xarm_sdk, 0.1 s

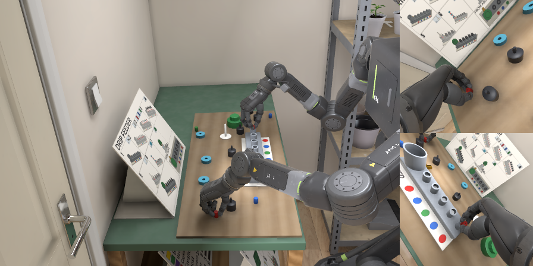R 426 -306 86, 0 0 -100, 93 38 0, 5, tips 15 34 124, 24 53 125, 6 56 125, -10 43 56, -22 42 51. L 581 127 31, 0 0 -100, -95 31 0, 6, tips 15 -34 125, 24 -56 126, 7 -56 126, -10 -40 64, -21 -39 58. Base. Camera 565 1095 843, 4 -87 -49, -100 -1 -7
right.set_servo_cartesian([425.8, -305.6, 85.7, -180.0, -0.2, 112.1])
right.set_gripper_position(46)
right.move_thumb(15.0, 34.2, 124.1)
right.move_index(24.0, 52.8, 125.2)
right.move_middle(6.1, 56.0, 125.4)
right.move_ring(-10.0, 43.2, 55.9)
right.move_little(-21.9, 42.0, 51.2)
left.set_servo_cartesian([580.6, 126.8, 30.6, 179.9, 0.1, -108.0])
left.set_gripper_position(57)
left.move_thumb(15.0, -34.3, 124.7)
left.move_index(23.8, -55.7, 125.7)
left.move_middle(6.5, -55.8, 125.7)
left.move_ring(-9.6, -40.5, 64.2)
left.move_little(-21.3, -39.2, 58.3)
base.move(0.0, 0.0, 0.0)

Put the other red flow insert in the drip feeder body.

right.set_servo_cartesian([426.0, -305.6, 85.8, -180.0, -0.2, 112.1])
right.set_gripper_position(0)
right.move_thumb(15.0, 44.2, 121.1)
right.move_index(22.0, 48.8, 123.2)
right.move_middle(6.1, 50.0, 122.4)
right.move_ring(-10.1, 43.5, 55.8)
right.move_little(-21.5, 42.0, 51.1)
left.set_servo_cartesian([580.6, 126.9, 32.4, 179.9, 0.1, -108.0])
left.set_gripper_position(0)
left.move_thumb(17.2, -49.4, 119.0)
left.move_index(22.0, -48.4, 122.9)
left.move_middle(5.6, -49.4, 122.7)
left.move_ring(-9.6, -40.5, 61.2)
left.move_little(-20.4, -39.9, 56.3)
base.move(0.0, 0.2, 0.0)
